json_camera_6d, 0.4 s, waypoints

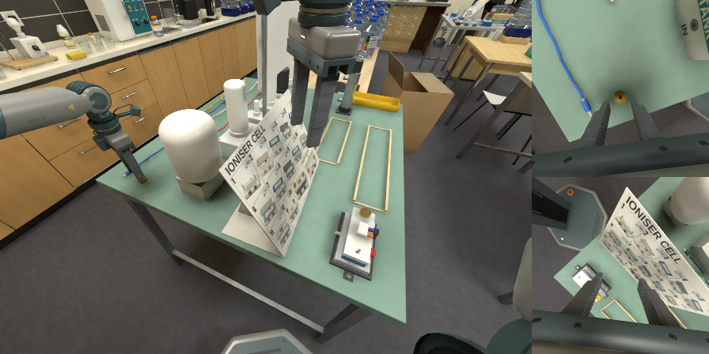R 75 -94 395, 0 70 71, -27 -68 68, 68. L -443 -17 693, 0 70 71, 78 45 -44, 40. Base. Camera 1334, 0 -70 -71
{"right": {"position": [0.075, -0.094, 0.395], "rotation": [-0.962, 0.195, -0.192, -0.274, -0.684, 0.676], "gripper": 0.068}, "left": {"position": [-0.443, -0.017, 0.693], "rotation": [0.624, -0.555, 0.551, 0.782, 0.446, -0.436], "gripper": 0.040}, "base": [0.000, 0.000, 0.000]}

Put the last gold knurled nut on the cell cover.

{"right": {"position": [0.075, -0.094, 0.395], "rotation": [-0.962, 0.195, -0.192, -0.274, -0.684, 0.677], "gripper": 0.068}, "left": {"position": [-0.439, 0.006, 0.720], "rotation": [0.625, -0.558, 0.546, 0.780, 0.442, -0.442], "gripper": 0.040}, "base": [0.000, 0.000, 0.000]}
